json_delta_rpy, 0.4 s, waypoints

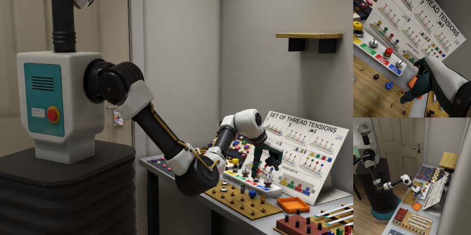R 485 -443 114, 0 0 -100, 91 -42 0, 70, tips 15 -11 123, 15 105 124, 6 43 78, -10 40 66, -21 39 59. Base. Camera -954 -917 617, 85 49 -20, 50 -87 -1

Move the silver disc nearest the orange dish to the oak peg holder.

{"arm": {"position": {"x": 6.2, "y": 1.3, "z": -0.4}, "rotation": {"roll": 0.1, "pitch": 0.0, "yaw": 1.0}, "grip": 0.56, "thumb": {"thumb_x": 0.0, "thumb_y": 12.7, "thumb_z": 1.0}, "index": {"index_x": -0.1, "index_y": -13.2, "index_z": 1.2}, "middle": {"middle_x": 0.6, "middle_y": -0.2, "middle_z": -3.1}, "ring": {"ring_x": 0.0, "ring_y": 0.0, "ring_z": 0.1}, "little": {"little_x": 0.7, "little_y": 0.1, "little_z": -0.5}}, "base": {"forward": 0.1, "left": 0.0, "turn_left": 0.0}}
